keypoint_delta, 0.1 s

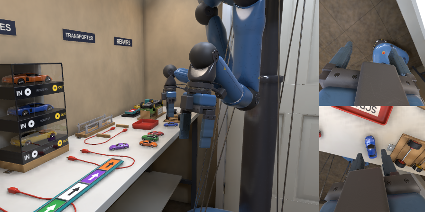R 55 287 1284, 0 100 0, -13 0 99, 46. L 91 212 636, -12 98 -13, -41 7 91, 94. Base. Camera 356, 0 19 98, 100 1 0

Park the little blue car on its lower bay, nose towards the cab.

R502502499500500499501501499 L499500500 B500500500
